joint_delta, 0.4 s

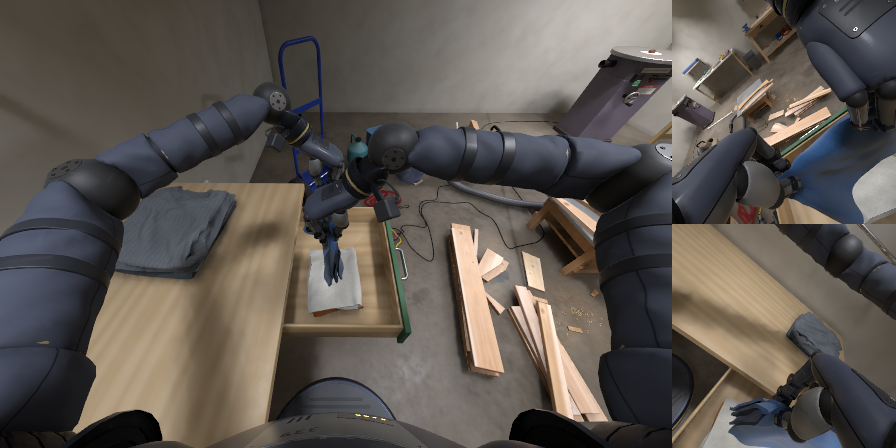R joints 95 33 -90 114 102 -55 -10, 410 20 1022, -1 0 -100, 1 100 0, 5, tips 8 29 124, 21 48 125, 5 51 127, -12 48 122, -28 49 109. L joints 88 25 -81 76 110 -70 -42, 572 20 1022, -1 1 -100, 1 100 1, 1, tips 24 -36 125, 21 -54 127, 3 -50 124, -13 -47 122, -27 -49 109. Torso joints 682. Base. Head 0 49. Camera 129 0 1391, 66 0 -75, 0 -100 0

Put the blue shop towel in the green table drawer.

R481496461506454540512495t511537485i498482491m500487493r501495497l500501500 L474506481507491532478499t495466484i498524489m501506497r500500500l500500500 B500500500
